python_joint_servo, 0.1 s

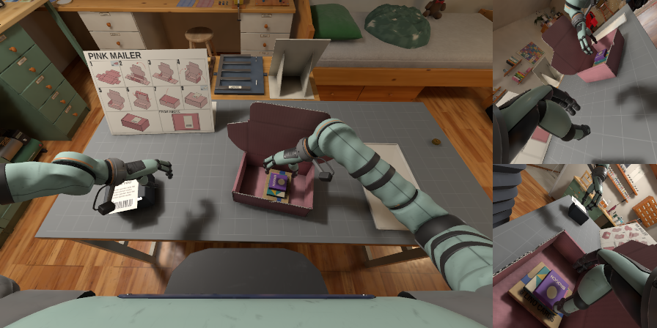R joints 27 37 -32 110 90 -88 -4, 392 -103 98, 0 0 -100, 22 97 0, 67, tips 12 -1 104, 17 78 105, 3 79 105. L joints 40 90 -71 129 58 -17 22, 351 240 126, 11 -14 -98, -63 75 -18, 30, tips 13 -18 105, 18 -60 105, 4 -60 105. Torso joints 348. Base. Head 0 55. Camera 82 1 626, 54 0 -84, 0 -100 0
right.servo_j([0.476, 0.639, -0.567, 1.918, 1.565, -1.528, -0.067])
right.gripper.move(0.067)
right.move_thumb(0.012, -0.001, 0.104)
right.move_index(0.017, 0.078, 0.105)
right.move_middle(0.003, 0.079, 0.105)
left.servo_j([0.697, 1.564, -1.245, 2.253, 1.006, -0.295, 0.390])
left.gripper.move(0.030)
left.move_thumb(0.013, -0.018, 0.105)
left.move_index(0.018, -0.060, 0.105)
left.move_middle(0.004, -0.060, 0.105)
torso.move(0.348)
base.move(0.000, 0.000, 0.000)
head.move(0.002, 0.959)

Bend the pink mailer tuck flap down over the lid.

right.servo_j([0.511, 0.664, -0.567, 1.949, 1.607, -1.553, -0.013])
right.move_thumb(0.013, -0.001, 0.104)
right.move_index(0.017, 0.079, 0.105)
